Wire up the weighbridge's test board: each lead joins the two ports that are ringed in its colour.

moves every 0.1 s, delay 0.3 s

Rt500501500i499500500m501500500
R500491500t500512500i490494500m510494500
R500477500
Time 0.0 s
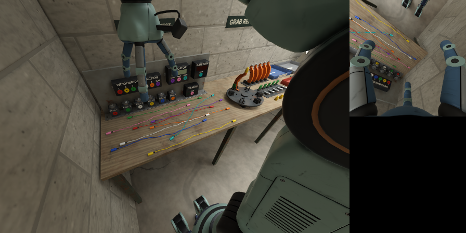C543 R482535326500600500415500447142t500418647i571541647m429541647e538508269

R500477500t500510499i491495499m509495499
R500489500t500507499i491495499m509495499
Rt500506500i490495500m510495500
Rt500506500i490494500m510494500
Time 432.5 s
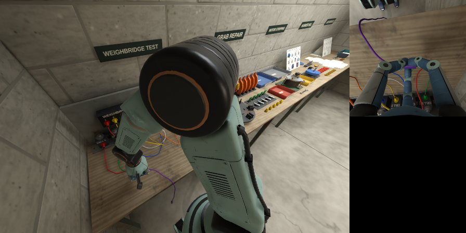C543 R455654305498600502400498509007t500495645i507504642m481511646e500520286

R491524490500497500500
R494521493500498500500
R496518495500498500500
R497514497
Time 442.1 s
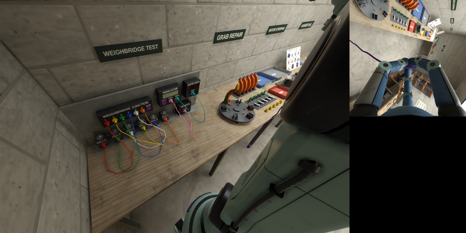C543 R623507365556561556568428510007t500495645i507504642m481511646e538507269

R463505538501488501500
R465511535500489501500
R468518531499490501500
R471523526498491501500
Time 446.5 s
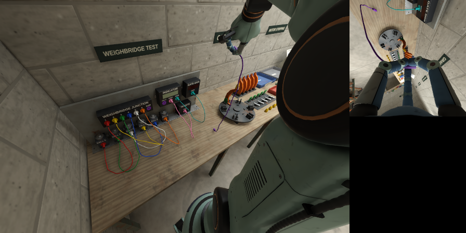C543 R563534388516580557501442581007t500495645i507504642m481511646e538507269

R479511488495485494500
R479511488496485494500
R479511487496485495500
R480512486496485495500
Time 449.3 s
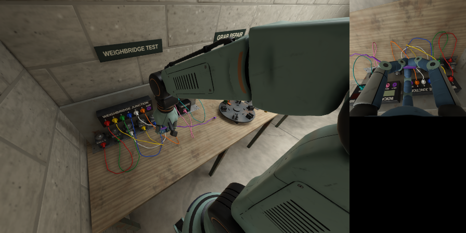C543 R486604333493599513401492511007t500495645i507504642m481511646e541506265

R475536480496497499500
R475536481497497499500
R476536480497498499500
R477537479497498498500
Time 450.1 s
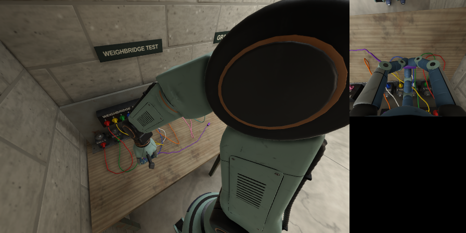C543 R467633316498600503400498502007t500495645i507504642m481511646e522510280

R480536480
R482535482499500500500
R484532484
R486530487
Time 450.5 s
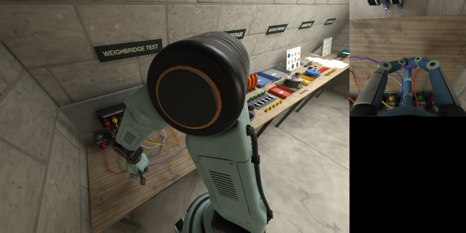C543 R458649306500600501400500501007t500495645i507504642m481511646e506517285

R489526490
R491522493
R493520496
R495516498500499500500
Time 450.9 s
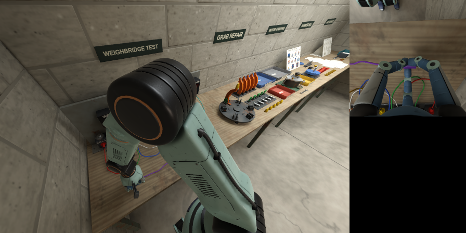C543 R451665299500600500400500501007t500495645i507504642m481511646e490527287

R496512499
hold
R499502500
R500500500
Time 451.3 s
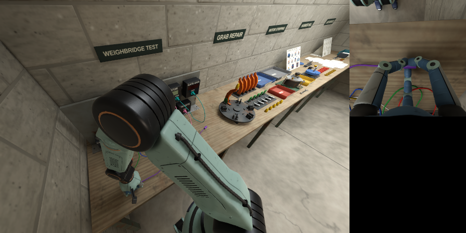C543 R448673297500600500400500500007t500495645i507504642m481511646e484531288

hold
Rt500508496i495496497m510492495
Rt500503499i498499499m504497499
Rt500499500i501501500m499500500
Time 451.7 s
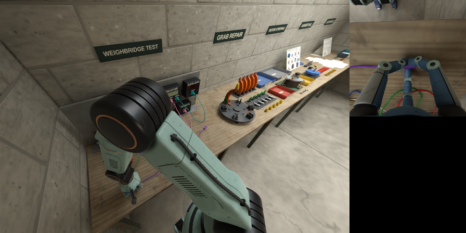C543 R447674297500600500400500500007t500495645i507504642m481511646e483532288

Rt500497500i503502500m497501500
Rt500495499i504502500m496502499
Rt500478500i512507502m488506500
Ri512506503
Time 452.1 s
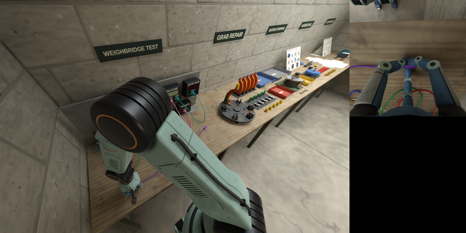C543 R447674297500600500400500500009t500494646i507505643m480512647e483532288

Rt500486501i510506503m495503500
Ri506503502m501500500
hold
Ri502501501m505497500
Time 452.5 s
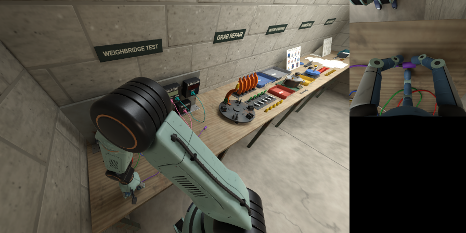C543 R447674297500600500400500500039t500474646i518511645m470517646e483532288

Rm506497500
hold
hold
R500499500i501500500
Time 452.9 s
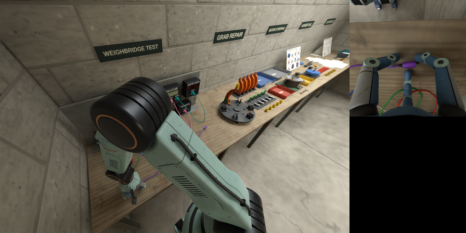C543 R447674297500600500400500500041t500473646i522513646m472516646e483532288

R500493500
R500486500
R500479500
R500475500
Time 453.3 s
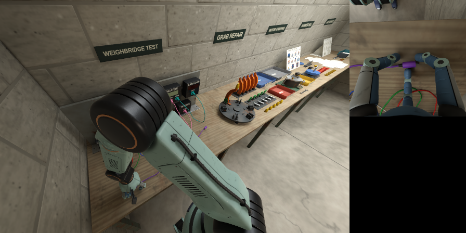C543 R447674297500600500400500500038t500473647i523513647m477514646e483532288

R500476500
R500481499
R500489500
R500496500
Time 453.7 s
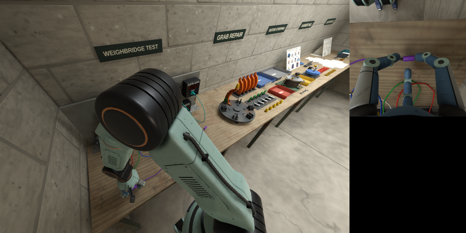C543 R447666297500600500400500500038t500473646i523513647m477514646e489527286

hold
hold
R503494495t500505500i496498500m503498500
R505488490501501500500
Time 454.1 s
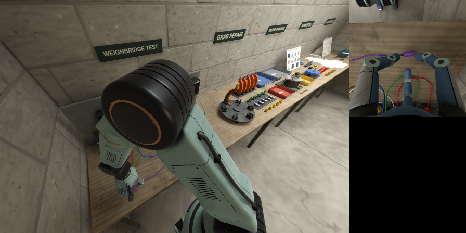C543 R447660297500600500400500500038t500473646i523513647m477514646e493524285

R507486488501501501500t500505500i496498500m503498500
R507486490501501502500t500505500i496498500m503498500
R506487496502502503500i496498500m503498500
R505489502504503504500m503498500
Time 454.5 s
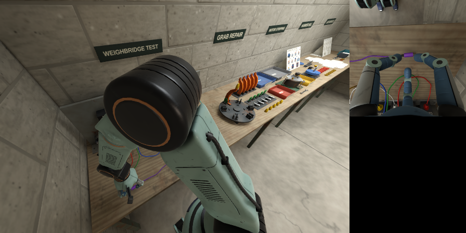C543 R449656293499600501400499501030t500477646i520511647m479512646e497521282

R502492509505504505500t500503499i496498499m503498499
R499495516505504507500t500510496i488493494m511493495
R496498523505505509500t500503499i496498498m503498499
R493501529505505511500t500507497i491495495m509495496
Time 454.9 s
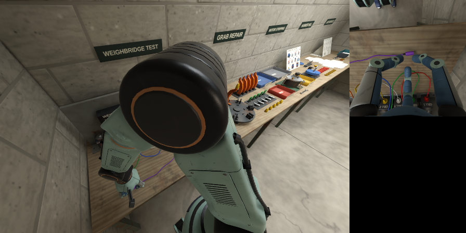C543 R451652293494600505400494504023t500481646i517510647m482510646e502518280

R491502532504505513500t500494502i506504503m496503503
R490503532503505514500
R491503530502504514500t500494503
R492502527500503514500
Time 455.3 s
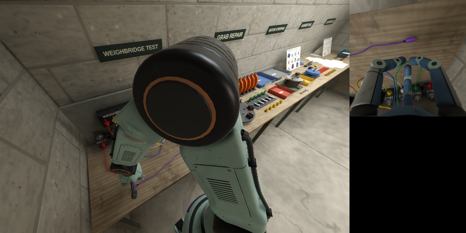C543 R448651304481597513403480510006t500488644i508505642m490506643e505516281

R494499522497503515500
R496499517493502516500m499500500
R500499509490501515500
R503499502488500513500
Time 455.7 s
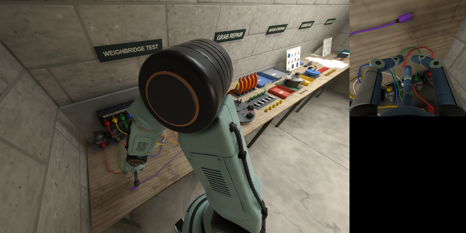C543 R444652317459590514411457516020t500482647i515509646m485509646e505519289

R506498496486499511500
R509497491484499510500
R512496487482499509500
R515496485481498507500
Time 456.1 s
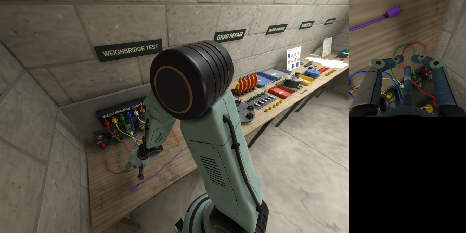C543 R444651317442582498421445526021t500482647i515509646m484509646e507520296

R516496484482498505500
R516496484483498504500
R516497486483498503500
R515500488484497502500
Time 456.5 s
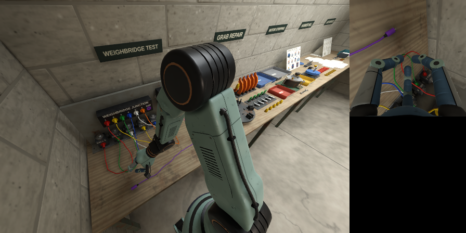C543 R449649311435573479426445538021t500482647i515509646m484509646e510522301

R512504492485497501500
R508509496488498500500
R504512500491499500500
R501514503494499500500
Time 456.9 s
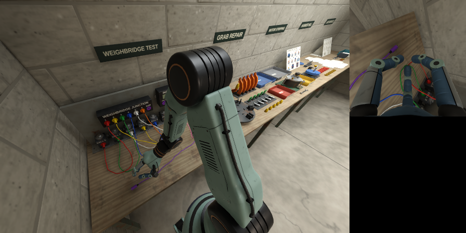C543 R456648305433563460427453549021t500482647i515509646m484509646e512525308

R499515505
R498513505
R498508503500500500500
hold
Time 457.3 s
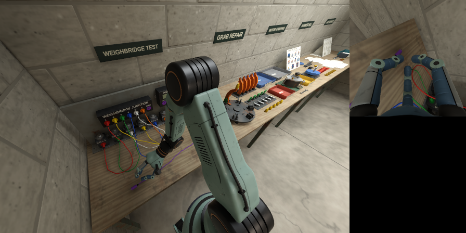C543 R457653305434558452426459553021t500482647i515509646m484509646e510532317

hold
hold
R500507500
R500514500
R500519501
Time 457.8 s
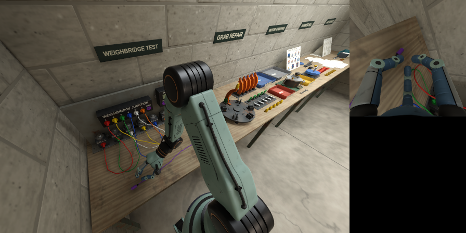C543 R457656306434557451426459553021t500482647i515509646m484509646e508535320

R500520501
R501518500
R500514499
R500508500
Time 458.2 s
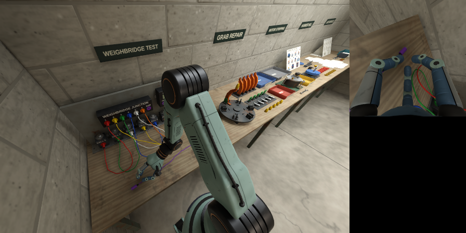C543 R457661306434557451426459553021t500482647i515509646m484509646e506539323

hold
hold
hold
R496501496
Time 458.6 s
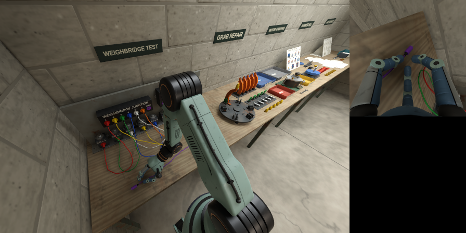C543 R457667306434557451426459553021t500482647i515509646m484509646e504545327

R491503492
R488505489500501500500
R488507489
R490509491500501500500
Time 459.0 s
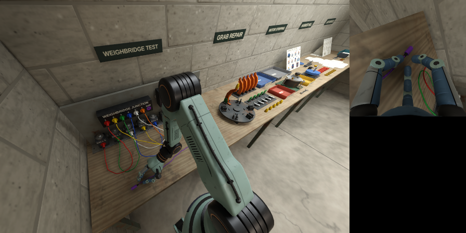C543 R455668304434557452426459553021t500482647i515509646m484509646e502545326

R493511494
R496510496
R498509498
R499506500
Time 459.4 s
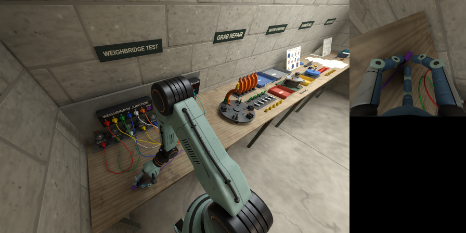C543 R451671301433557452426459554021t500482647i515509646m484509646e498548325

Rt500496502
Rt500494502m498498501
Rm497498501
Rt500500502i497498500m501496501
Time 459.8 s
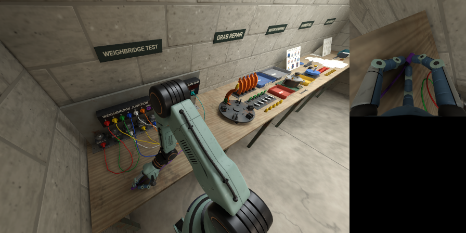C543 R450673300433557452426459554017t500485645i515509646m486511646e496550326

Rm502496501
Rt500501502
Rt500502501i497498500m503496500
Rt500502501i497498500m503496500
Rt500497501i497498500m499498500
Ri496498500
